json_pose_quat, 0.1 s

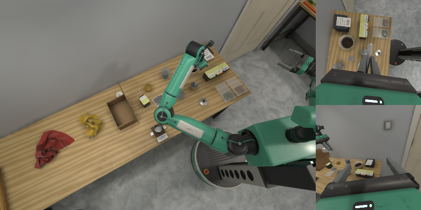R 487 -210 407, 81 56 -16, 58 -82 3, 110. L 564 273 369, 8 -42 -90, -98 -19 0, 13. Base. Camera 61 654 1221, 34 -7 -94, -22 -98 0
{"right": {"position": [0.487, -0.210, 0.407], "rotation": [0.184, -0.724, -0.240, -0.620], "gripper": 0.110}, "left": {"position": [0.564, 0.273, 0.369], "rotation": [0.142, 0.753, -0.619, 0.170], "gripper": 0.013}, "base": [0.000, 0.000, 0.000]}

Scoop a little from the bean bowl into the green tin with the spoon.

{"right": {"position": [0.487, -0.209, 0.407], "rotation": [0.183, -0.724, -0.240, -0.620]}, "left": {"rotation": [0.142, 0.753, -0.619, 0.171], "gripper": 0.000}, "base": [0.002, -0.009, 0.000]}
